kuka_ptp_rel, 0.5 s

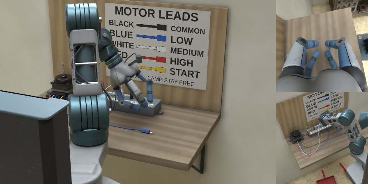R joints -16 -17 14 113 66 55 -148, 526 4 98, 3 -61 -79, -59 63 -51, 32, tips 0 -26 157, 26 0 158, 0 26 157, -26 0 157. Torso joints 519. Camera -833 -554 719, 86 36 -37, 39 -92 0

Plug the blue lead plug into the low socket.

PTP_REL {A1 -1.76, A2 -0.96, A3 10.92, A4 6.06, A5 0.65, A6 -4.23, A7 5.56}
GRIP(32.0)
